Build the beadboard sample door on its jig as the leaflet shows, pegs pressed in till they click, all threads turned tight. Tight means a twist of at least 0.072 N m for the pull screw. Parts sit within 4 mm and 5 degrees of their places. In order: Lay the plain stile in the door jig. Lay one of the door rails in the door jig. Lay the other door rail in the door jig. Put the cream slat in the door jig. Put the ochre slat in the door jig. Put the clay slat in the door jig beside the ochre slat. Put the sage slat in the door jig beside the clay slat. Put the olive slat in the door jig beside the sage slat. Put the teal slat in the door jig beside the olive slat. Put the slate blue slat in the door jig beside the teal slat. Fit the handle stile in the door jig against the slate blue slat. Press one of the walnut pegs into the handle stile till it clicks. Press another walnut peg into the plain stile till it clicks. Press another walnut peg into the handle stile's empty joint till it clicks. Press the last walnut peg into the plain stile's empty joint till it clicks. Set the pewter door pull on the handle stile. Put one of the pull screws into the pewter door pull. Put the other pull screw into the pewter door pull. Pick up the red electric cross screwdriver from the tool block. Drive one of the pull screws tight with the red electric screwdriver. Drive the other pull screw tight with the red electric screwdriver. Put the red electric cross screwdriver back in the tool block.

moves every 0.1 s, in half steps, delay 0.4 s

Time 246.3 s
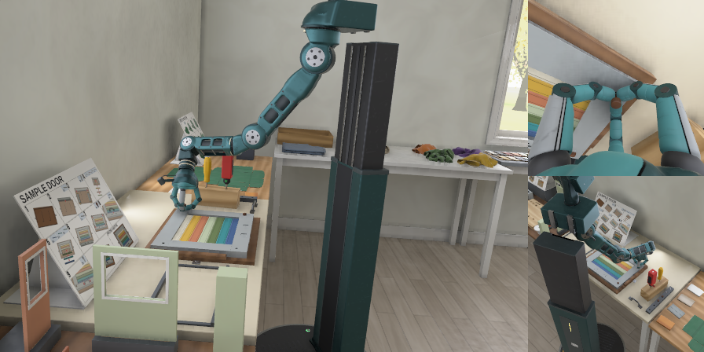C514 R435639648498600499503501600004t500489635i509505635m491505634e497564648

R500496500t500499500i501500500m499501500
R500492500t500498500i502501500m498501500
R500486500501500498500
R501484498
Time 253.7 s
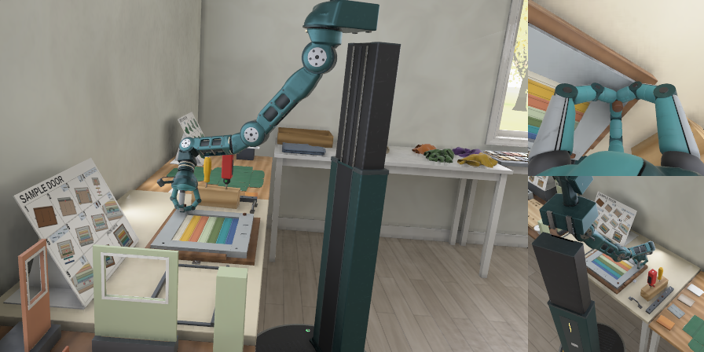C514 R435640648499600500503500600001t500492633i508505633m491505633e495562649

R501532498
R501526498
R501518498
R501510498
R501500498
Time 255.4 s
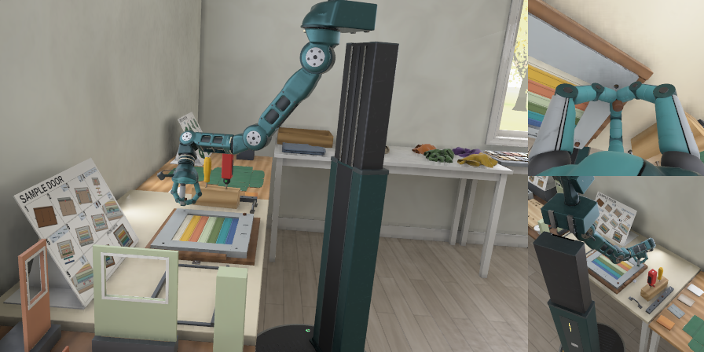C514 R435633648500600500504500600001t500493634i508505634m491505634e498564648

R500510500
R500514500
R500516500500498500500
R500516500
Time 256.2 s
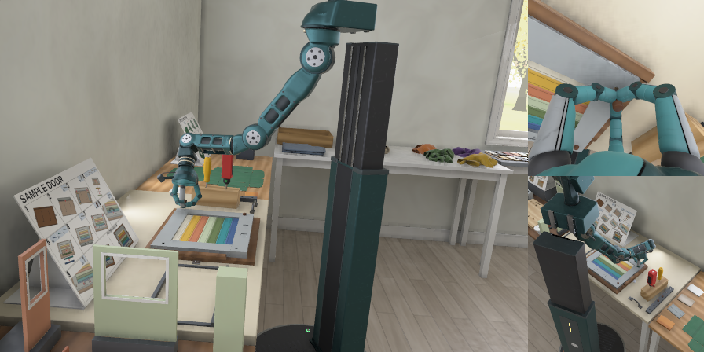C514 R435636648500600500503500600001t500493634i508505634m491505634e498564648

Rt500498499i501501499m499501499
hold
hold
hold
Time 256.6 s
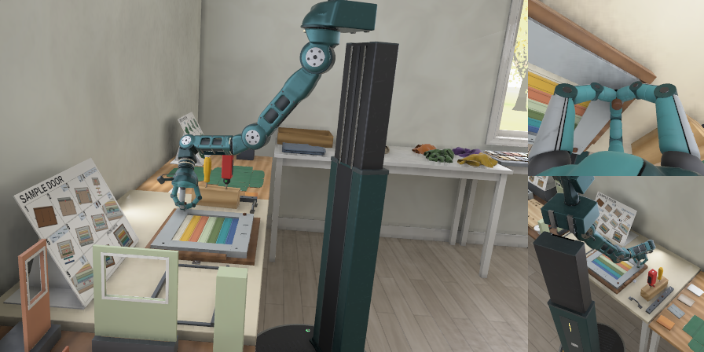C514 R435637648500600500503500600004t500491635i509505635m491505635e497564648

hold
R500502500
R500504500
R500504500
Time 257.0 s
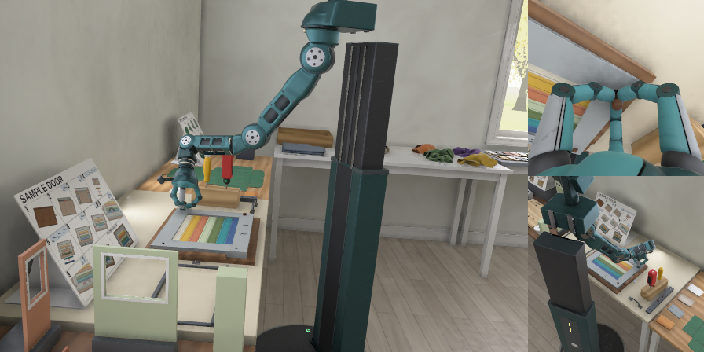C514 R435637648500600500503500600006t500489634i510506634m489506634e497564648

R500504500t500497500i502501500m498501500
Rt500495501i505503501m495503501
Rt500495502i505503502m495503502
Rt500496502m497502502
hold
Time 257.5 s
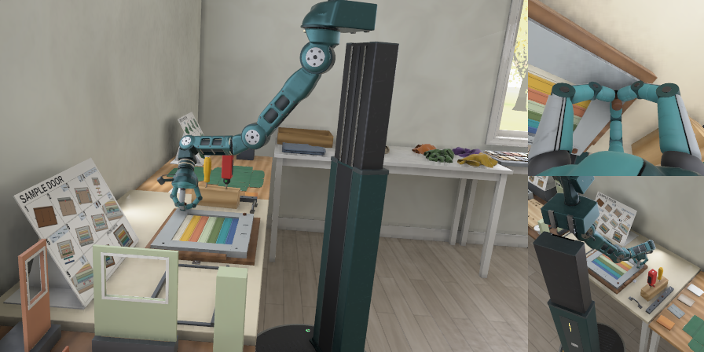C514 R435638648500600500503500600007t500489634i510506634m489506634e497564648

hold
hold
hold
hold
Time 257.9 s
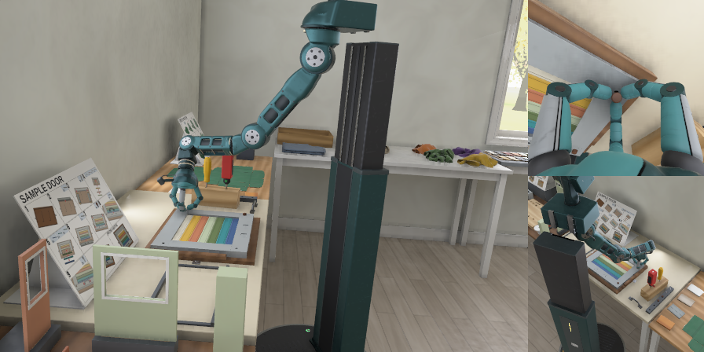C514 R435638648500600500503500600017t500484636i515509636m485509636e497563648

hold
R500498500
hold
R503496500
hold
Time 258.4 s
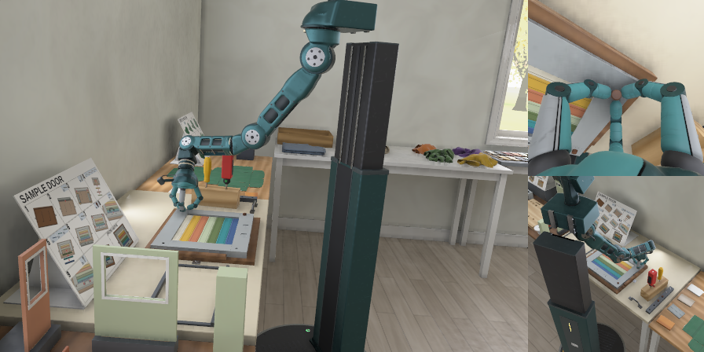C514 R435638648500600500503500600018t500483636i515509636m485509636e497563648

R503496500
R502496501
R502496501
R502498501
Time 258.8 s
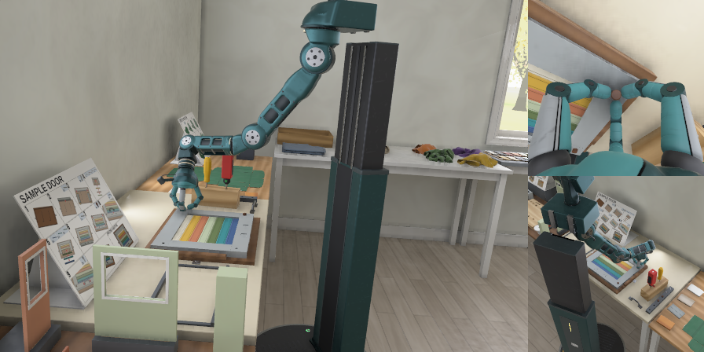C514 R435637648500600500503500600018t500483636i515509636m485509636e497564648

R504498501
hold
R503496500
hold
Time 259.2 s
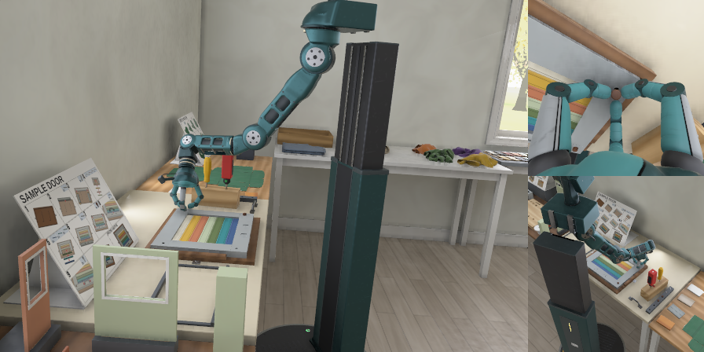C514 R436637648500600500503500600018t500483636i515509636m485509636e498564648

R502498501
hold
hold
hold
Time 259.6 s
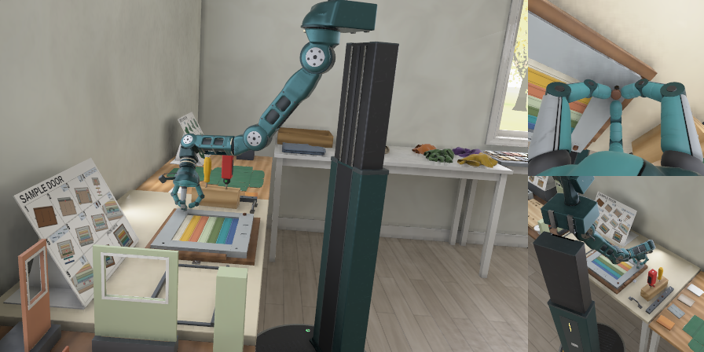C514 R436636648500600500503500600018t500483636i515509636m485509636e499565648

hold
hold
R503500500
hold
R504500501
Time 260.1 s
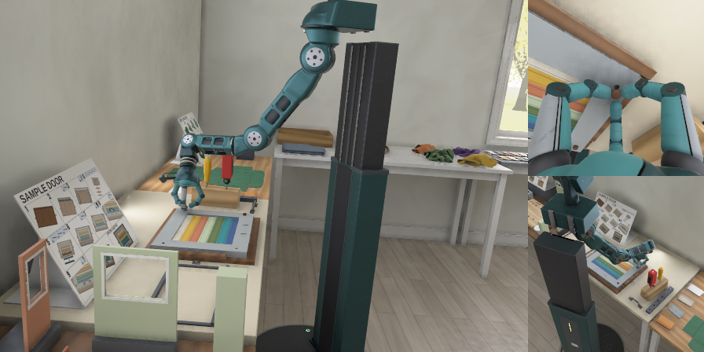C514 R436636648500600500503500600018t500483636i515509636m485509636e499565648

hold
Rt500505500i496498500m504498500
hold
Rm504498500
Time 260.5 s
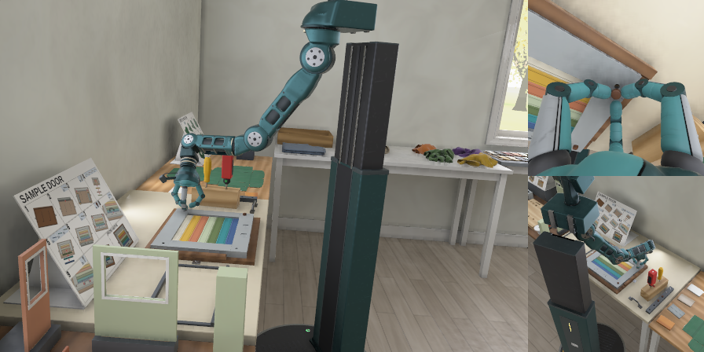C514 R437636648500600500503500600018t500483636i515509636m485509636e499565648

Rt500498500i501500500m504498500
R500500500m504498500
Rm504498500
Rm504498500
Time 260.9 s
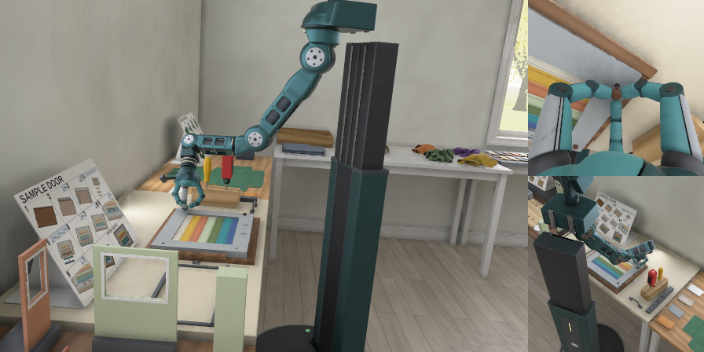C514 R437636649500600500503500600014t500486636i514508637m487508636e500565648

Rm504498500
Rm502499500
Rt500503499i496498498m502499498
Rt500504498i495497497m503498497
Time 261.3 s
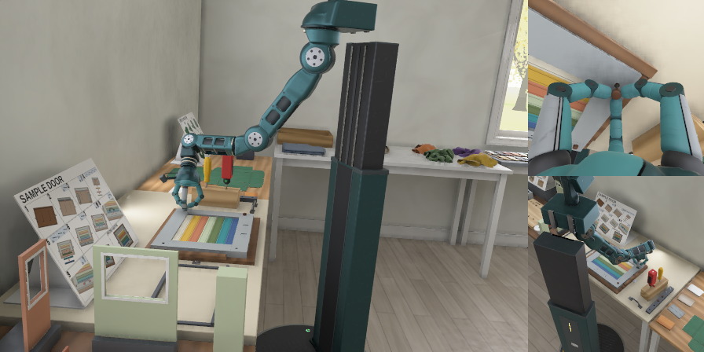C514 R437636649500600500503500600012t500484637i515508637m491505636e500565648

Ri494497496m503498496
Rm503498497
Ri496498497
Rt500503498m502499499
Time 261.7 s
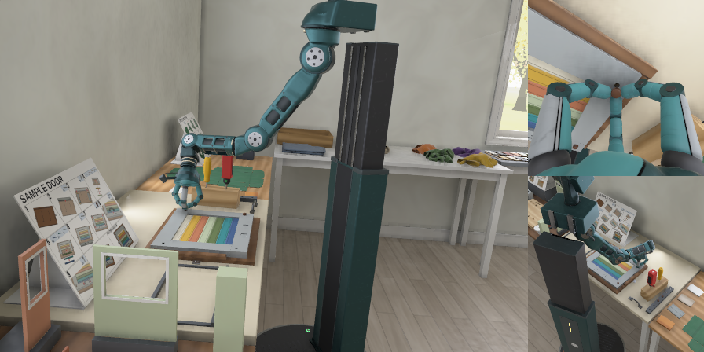C514 R437636649500600500503500600010t500484636i515508637m494504636e500565648

hold
hold
R500498500t500503498i495497497
R500498500499500502500m503498498
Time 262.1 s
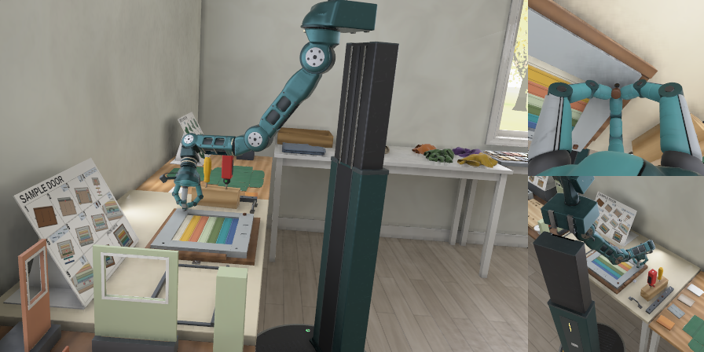C514 R437636649500600500503500600008t500485636i513508636m495503635e500565648

R500498500496500505500
R500498500493500508500
R500498500491500511500t500504498
R499500502489500512500
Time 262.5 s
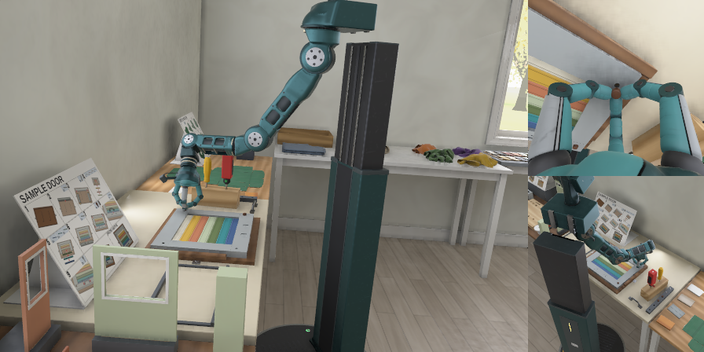C514 R437636649500600500503500600008t500485636i513508636m495503635e500565648

R499500502489500512500
R500502500489500512500i494497497
R500502500491500513500
R499500502492500512500t500504497i494497496
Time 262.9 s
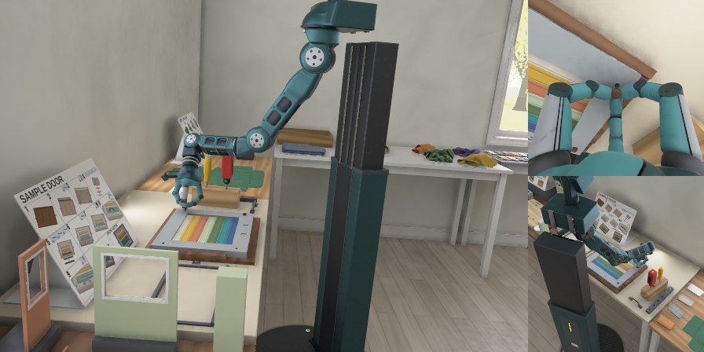C514 R437635648495600496503504600007t500485636i513508636m495503635e502566648

R499500502492500509500i494497496
R500500500495500506500
R500502500497500503500
hold
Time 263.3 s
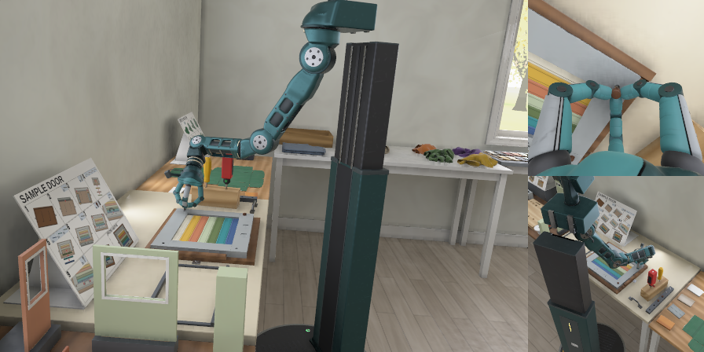C514 R436636648486598489502512599007t500485636i513508636m495503635e505568649

hold
hold
hold
hold
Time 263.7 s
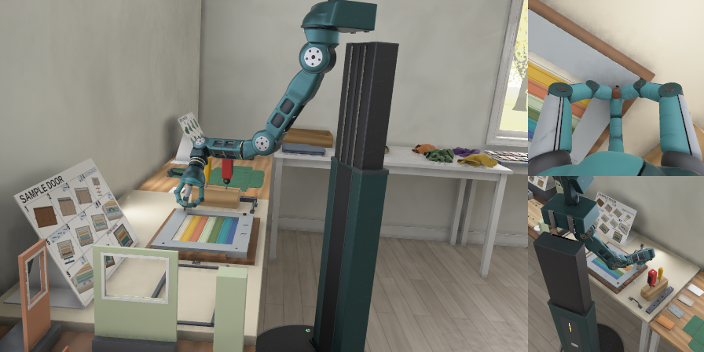C514 R436636648481597485502516599007t500485635i513507636m495503635e507569650

R500502500
R500504500
R500506500
R500506500
R500506500
R500506500
R500506500
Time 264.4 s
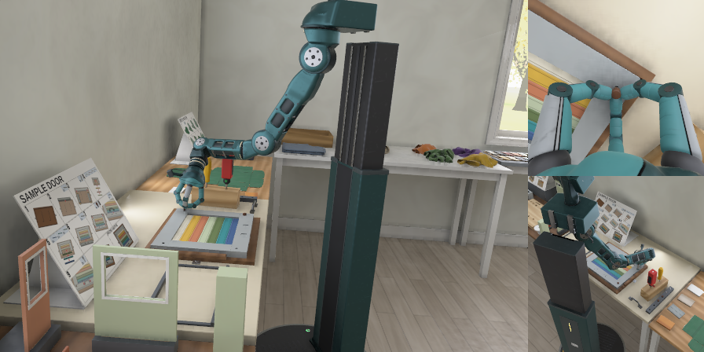C514 R436636648481597485502516599007t500485635i513508636m495503635e507569650

R500504500
R500504500
hold
hold
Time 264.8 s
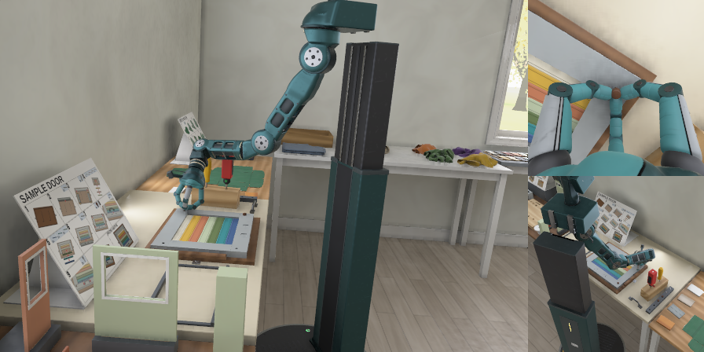C514 R436637649481597485502516599007t500486635i513508636m495503635e507569650

Rt500503498i495498497m502499499
Rt500501500i498499499m501500500
Rt500499500i501500500m499500500
Rt500499500m499501500
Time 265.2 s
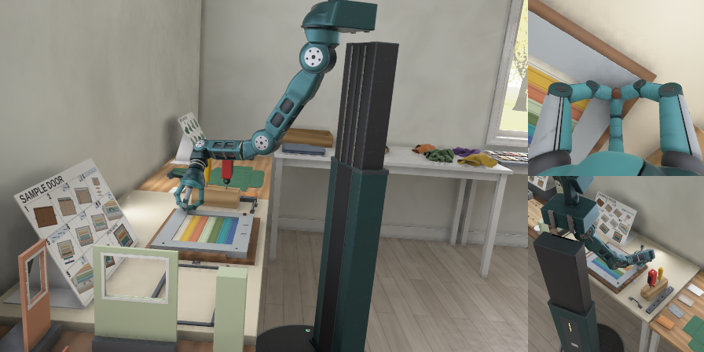C514 R436638649481597485502516599007t500486635i513507636m495503635e506568650

Rt500498500i502501500m498501500
Rt500497500i502501500m497502500
Rt500495500i504502500m494503501
Ri504502500m489506501
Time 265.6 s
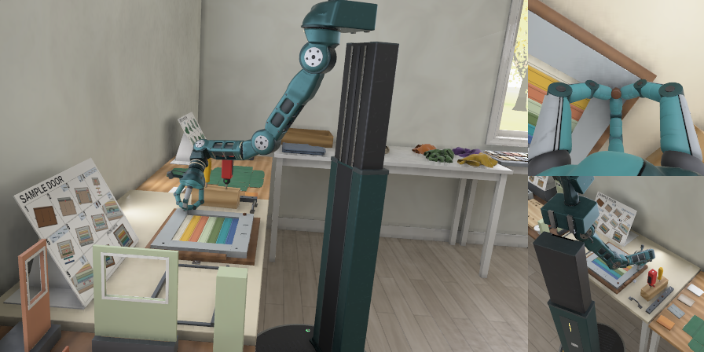C514 R436638649481597485502516599009t500484635i514508636m495503635e506568650

Rt500499501i502501500m488507502
Ri500500501m488507502
Rm490506503
hold
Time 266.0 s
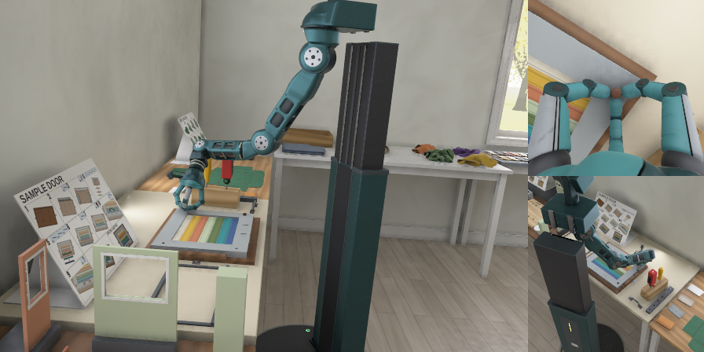C514 R436638649481597485502516599016t500480635i517510636m492505634e506568650

Rm495503503
Rm497502503
R503502500
R503500500m498501503
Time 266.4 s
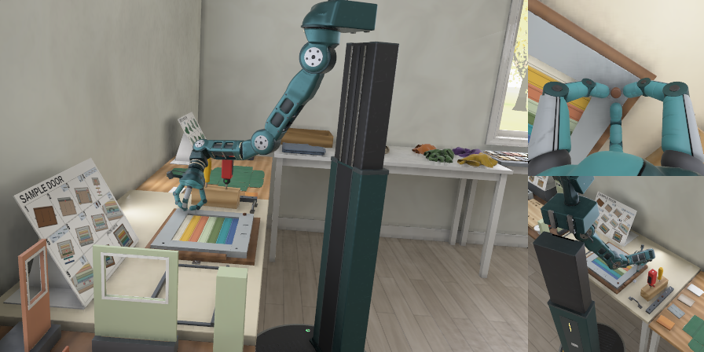C514 R436638649481597485502515599025t500480636i518510637m481511635e506568650

R503496500m498501503
R500490500m499501503
R498482499501500498500m500500502
R497480497507500492500m503498499
R495484496512500486500t500502500i497498500m505497498
R493488496516500482500t500504500i495497500m507496498
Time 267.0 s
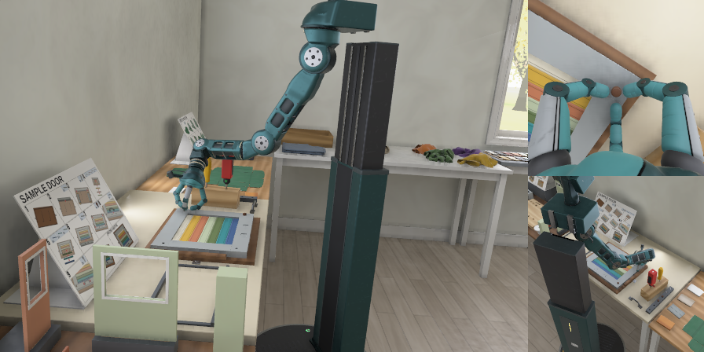C514 R436637649481597485502515599026t500480636i517510637m479512638e507569650

R493488496516500479500t500504500
R494490495513500482500t500504500i495497499m505497499
R497494497511500488500t500504500i495497499m505497499
R498498499507500492500t500504500i495497500m505497500
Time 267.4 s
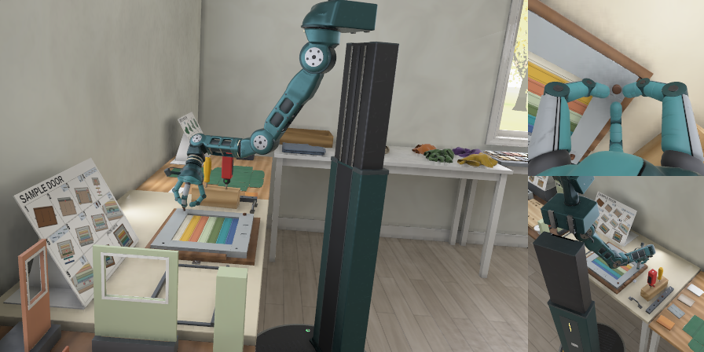C514 R436634648488599491503510599022t500481636i516509637m482510637e505568649

R500498500t500504500i496498500
Rt500504500i496498500m504498500
Rt500504500i495497500m505497500
Rt500505500i496498500
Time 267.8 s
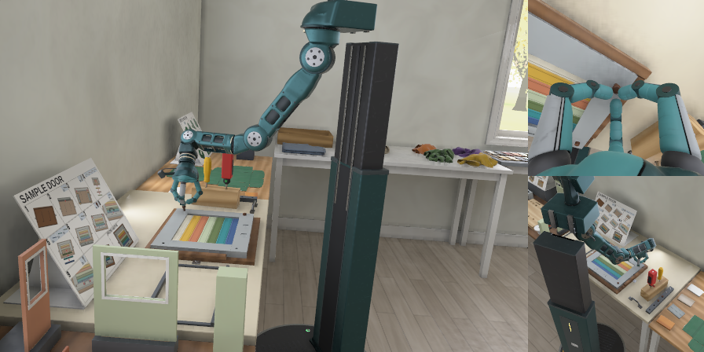C514 R435632648499600500503500600009t500486636i510506636m488507636e499565648

R500506500t500505500m504498500
R500512500t500502498i496498497m504498497
R500516500t500503497i494497496m505497496
R500516500
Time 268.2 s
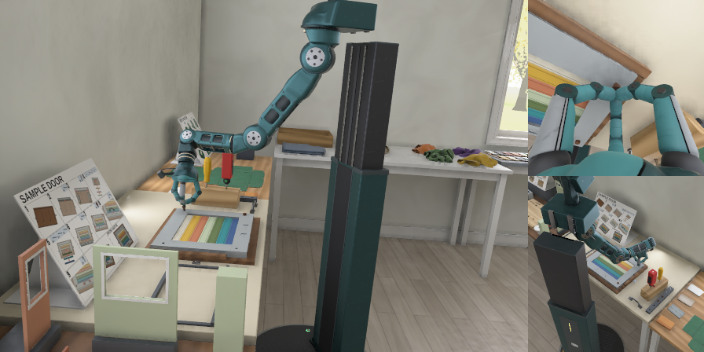C514 R435632648500600500503500600001t500491637i507504638m492504637e498564648

R501520498
R501522498
R498522499
R498524499
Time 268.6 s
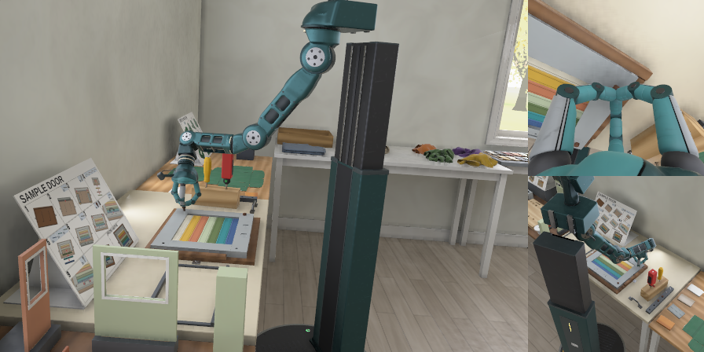C514 R435634648500600500503500600000t500492637i506504637m492504638e498564648

R498528499t500509495i487492491m514492491
R500528497t500515489i480488482m522488482
R500528497t500518486i476486476m525485476
hold
